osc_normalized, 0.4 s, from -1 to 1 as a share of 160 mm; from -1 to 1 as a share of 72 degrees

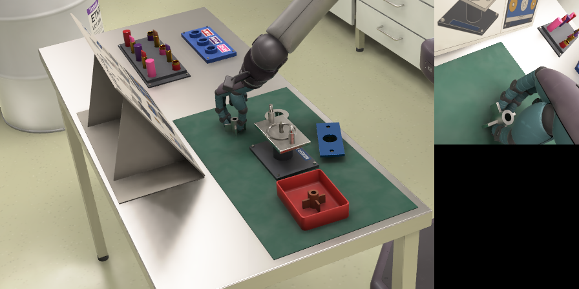R 600 -160 22, 0 0 -100, 40 -92 0, 20, tips 15 27 125, 24 61 126, 7 62 126, -10 41 66, -21 39 59. Base. Camera 1104 1179 903, -27 -79 -55, -92 38 -10

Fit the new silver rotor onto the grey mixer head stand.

[0.000, 0.002, 0.052, 0.000, 0.001, 0.014, 0.95, 0.009, 0.086, -0.032, -0.007, -0.050, -0.019, 0.001, -0.050, -0.017, 0.000, 0.000, -0.025, 0.008, -0.001, -0.022, 0.000, 0.000, 0.000]
